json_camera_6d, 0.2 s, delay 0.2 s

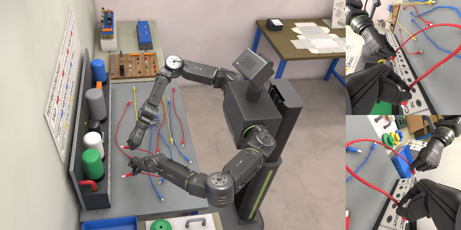R -202 158 1433, -54 57 62, -6 70 -71, 0, tips 12 32 104, 14 47 105, 6 38 52, -8 36 47, -19 35 43. L -180 260 1327, -54 72 43, 33 65 -68, 0, tips 14 -31 105, 17 -45 106, 5 -38 52, -9 -36 47, -18 -35 43. Base. Camera 1279, 4 -72 -69
{"right": {"position": [-0.202, 0.158, 1.433], "rotation": [0.837, 0.422, 0.347, -0.062, 0.705, -0.707], "gripper": 0.000, "thumb": [0.012, 0.032, 0.104], "index": [0.014, 0.047, 0.105], "middle": [0.006, 0.038, 0.052], "ring": [-0.008, 0.036, 0.047], "little": [-0.019, 0.035, 0.043]}, "left": {"position": [-0.180, 0.260, 1.327], "rotation": [0.772, 0.229, 0.593, 0.331, 0.652, -0.682], "gripper": 0.000, "thumb": [0.014, -0.031, 0.105], "index": [0.017, -0.045, 0.106], "middle": [0.005, -0.038, 0.052], "ring": [-0.009, -0.036, 0.047], "little": [-0.018, -0.035, 0.043]}, "base": [0.000, 0.000, 0.000]}

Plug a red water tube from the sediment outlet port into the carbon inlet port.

{"right": {"position": [-0.229, 0.203, 1.474], "rotation": [0.847, 0.316, 0.428, 0.091, 0.707, -0.701], "gripper": 0.000, "thumb": [0.014, 0.042, 0.101], "index": [0.015, 0.038, 0.102], "middle": [0.006, 0.038, 0.052], "ring": [-0.008, 0.036, 0.047], "little": [-0.018, 0.035, 0.043]}, "left": {"position": [-0.207, 0.305, 1.368], "rotation": [0.791, 0.332, 0.515, 0.181, 0.676, -0.714], "gripper": 0.000, "thumb": [0.014, -0.045, 0.101], "index": [0.016, -0.031, 0.101], "middle": [0.005, -0.038, 0.052], "ring": [-0.009, -0.036, 0.047], "little": [-0.018, -0.034, 0.043]}, "base": [0.000, 0.000, 0.000]}
